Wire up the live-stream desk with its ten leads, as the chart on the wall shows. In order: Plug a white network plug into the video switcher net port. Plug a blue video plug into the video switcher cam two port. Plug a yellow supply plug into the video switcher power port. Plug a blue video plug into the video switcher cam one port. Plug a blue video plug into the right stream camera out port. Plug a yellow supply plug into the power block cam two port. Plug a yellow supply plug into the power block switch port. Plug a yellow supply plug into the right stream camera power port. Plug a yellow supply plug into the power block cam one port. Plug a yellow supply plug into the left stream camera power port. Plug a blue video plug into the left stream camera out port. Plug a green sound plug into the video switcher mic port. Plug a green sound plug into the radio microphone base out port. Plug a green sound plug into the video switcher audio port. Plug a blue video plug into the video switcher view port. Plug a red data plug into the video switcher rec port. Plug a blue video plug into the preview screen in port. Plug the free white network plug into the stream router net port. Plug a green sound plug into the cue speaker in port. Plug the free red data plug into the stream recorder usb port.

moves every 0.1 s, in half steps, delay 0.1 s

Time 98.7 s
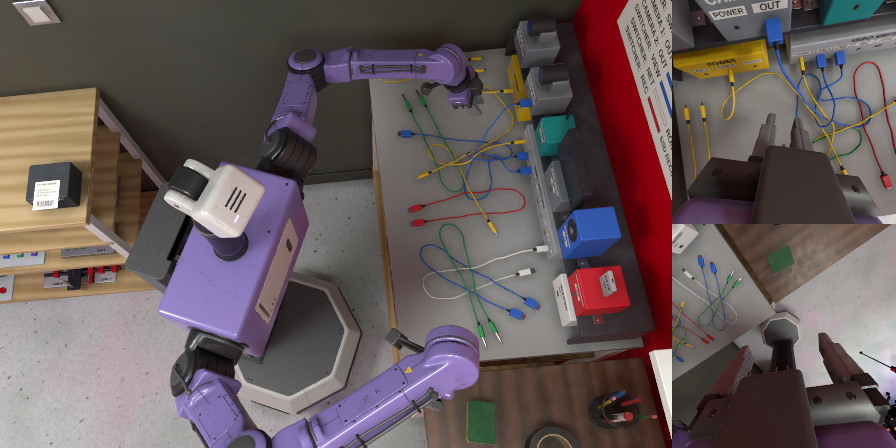C569 R526774286500600500470500405094e453736247 L568848462546588493469509405024e460805472

L503502333497556510500
L503502333497556510500
L502504335497556510500
L502504337499556510500
L502516343499554508500
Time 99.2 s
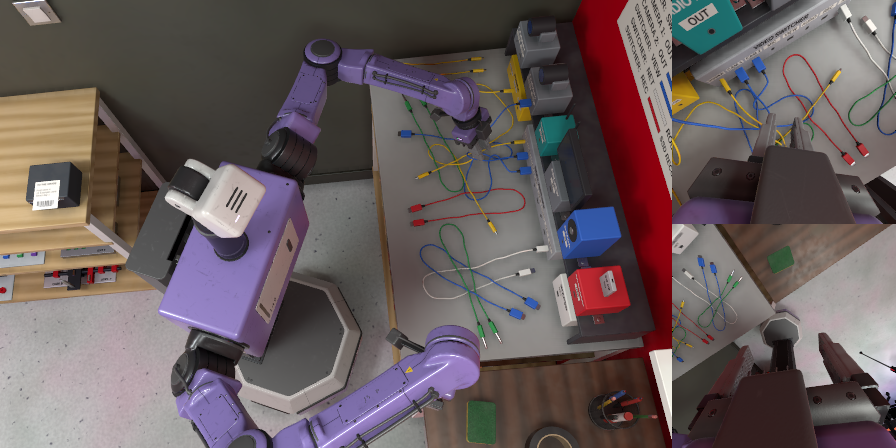C569 R526774286500600500470500405094e453736247 L569849428535591476435505424024e474793472

L504534350499550508500
L510558371500544506500
L521580393500536506500
L529582423501526504500
L534572448499518502500
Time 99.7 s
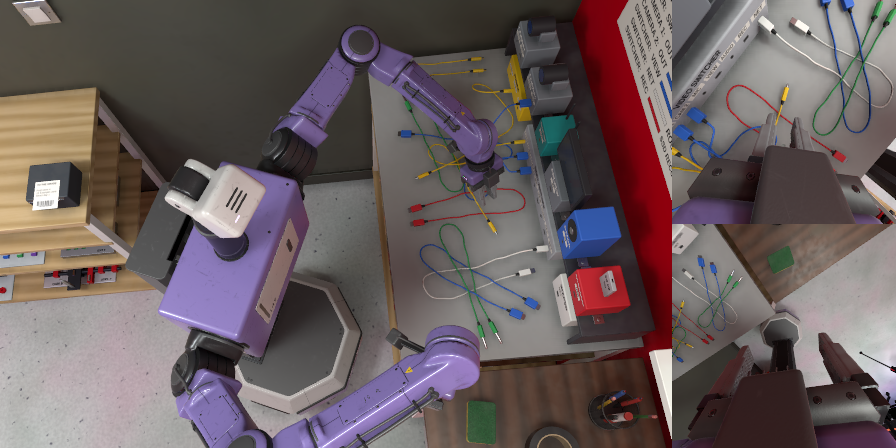C569 R526774285500600500470500405094e453736247 L571858401521592468414501448024e497775460

L526548471
hold
hold
hold
L501500498
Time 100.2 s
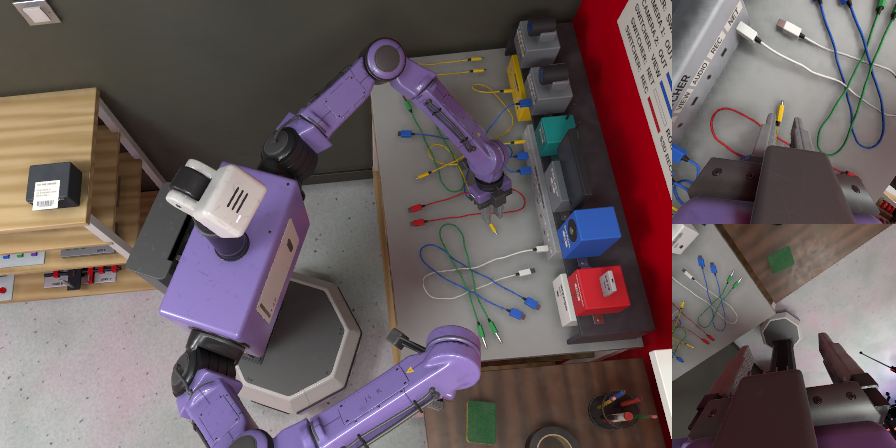C569 R526774286500600500470500405094e453736247 L575866396518592467412501453024e503774454

hold
L503504499498502499500
L505512497492502498500
L508524496487502496500
L511538493482502492500
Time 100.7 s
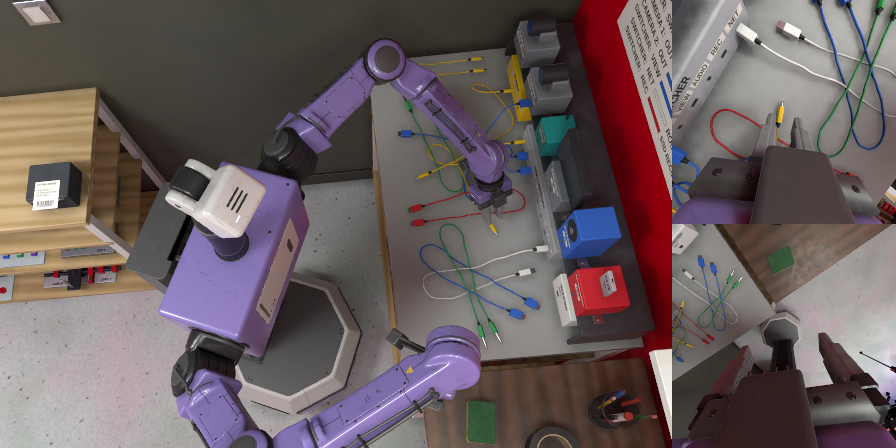C569 R526774285500600500470500405094e453736247 L575867396519592464411500454024e503776454

L511550493482502492500
L508550494485502493500
L505546497
L501534498
L500524500
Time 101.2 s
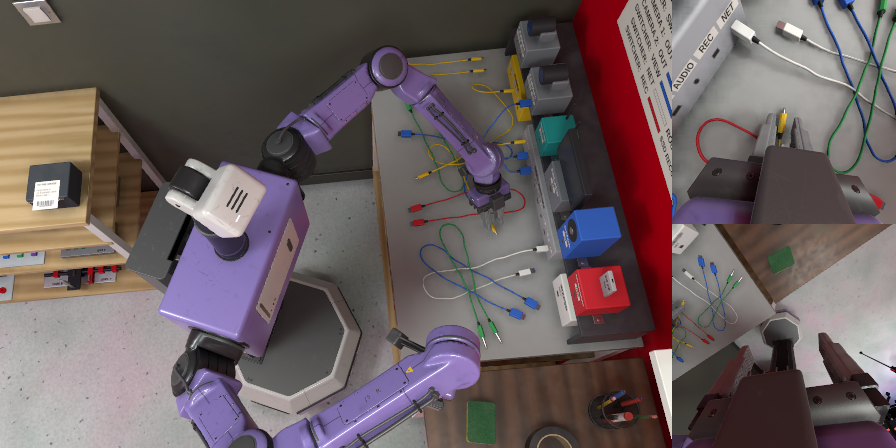C569 R526774286500600500470500405094e453736247 L577876395522587455411499455024e505782453

L500512500
L500506500500500500476
hold
hold
hold
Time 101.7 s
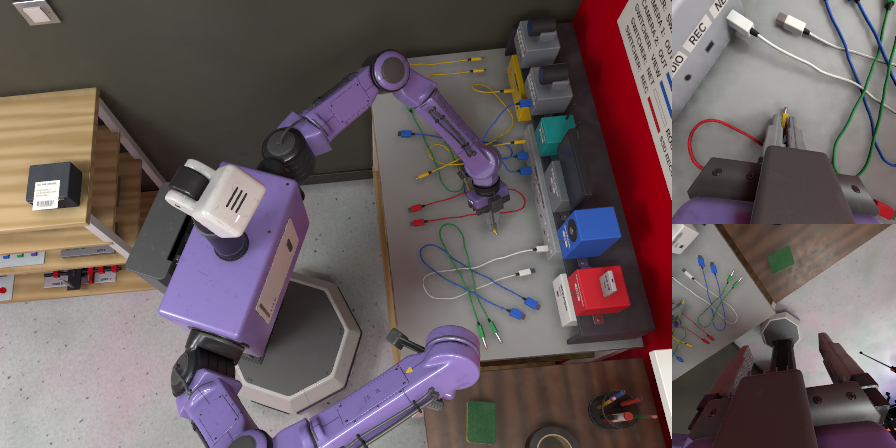C569 R526774286500600500470500405094e453736247 L577879395522587455411499455010e505783453

L500498500
L498492499
L496478501
L487454506500496500500
L477430518500492500500e453480542
L470406535500486500500e426486560
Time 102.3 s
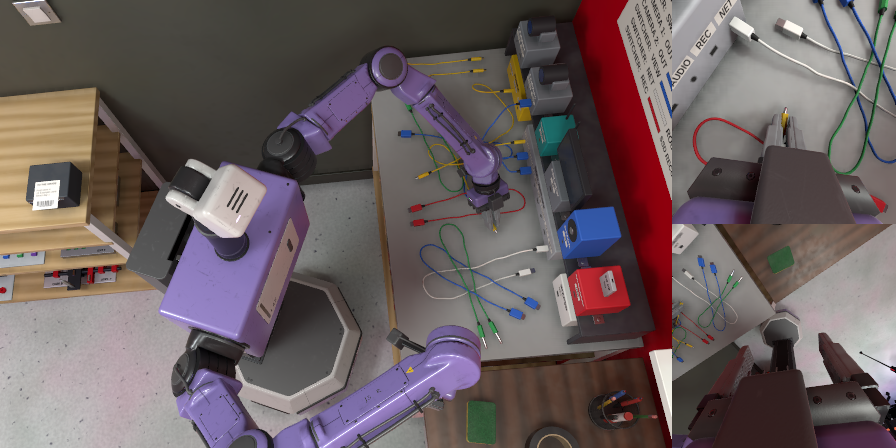C569 R526774285500600500470500405094e453736247 L576873396523587455411499454010e502780456

L466392552500478500500e403508572
L475390572500470500500
L482400591500464500500
L489426612500456500500
L491452627500450500500
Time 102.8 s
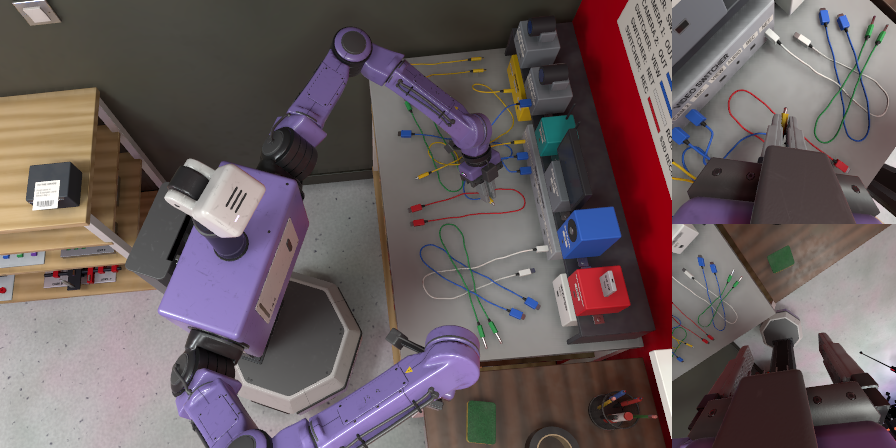C569 R526774286500600500470500405094e453736247 L571853408531586460421500439010e485783468

L490476642500442500500
L489488652500440500500
L487496658500438500500
L487498660500438500500
L487500660500436500500e437540499
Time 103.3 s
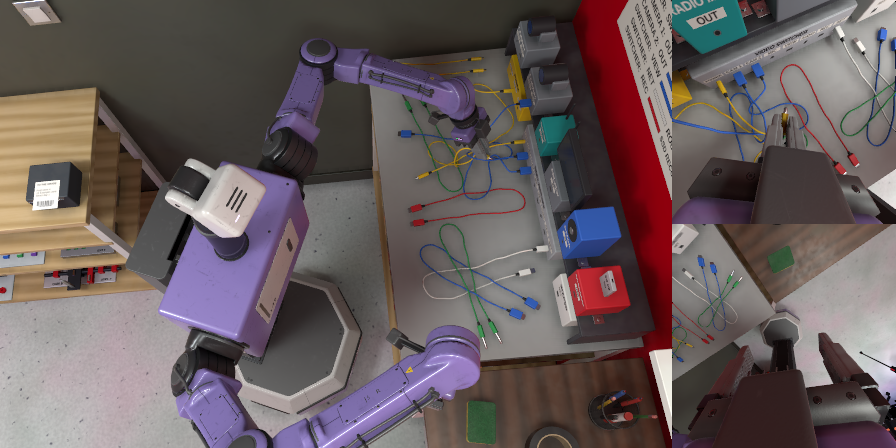C569 R526774286500600500470500405094e453736247 L569849440545586476454499411010e463801473

L487498660501436498500e451532497
L487500660502436501500e459522497
L491504654502440501500e473514498
L505520634502448501500
L527540607501460498500
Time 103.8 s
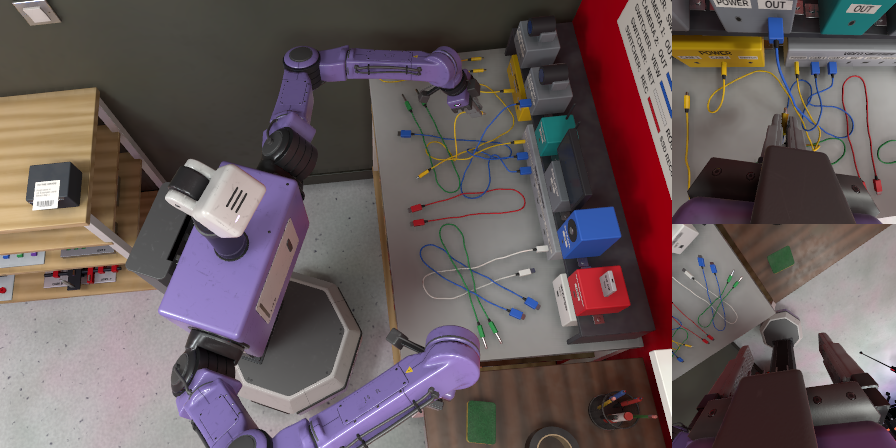C569 R526774286500600500470500405094e453736247 L567849468551586495491499400010e456805473

L557566573501474498500
L578586544502484501500
L586592525502492501500
L584588519
L577572522
